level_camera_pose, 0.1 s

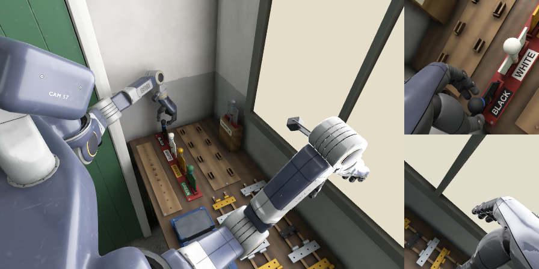R 314 490 377, 0 100 0, 83 0 55, 96, tips 15 -12 123, 21 106 124, 4 106 125, -13 107 122, -28 104 102. L -193 761 972, -41 91 -1, -91 -41 -2, 31, tips 15 -23 125, 24 -69 125, 6 -70 125, -10 -41 64, -22 -40 58. Base. Camera 1749, 0 66 75, 100 0 0
R578623344500600500583500555096t500500500i500500500m500500500r500500500l500500500 L452690493459591499409459498031t500500500i500500500m500500500r500500500l500500500 B500500500

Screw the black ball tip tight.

R579623344 L452690493465591479421459455031t500499500r500501501l500500501
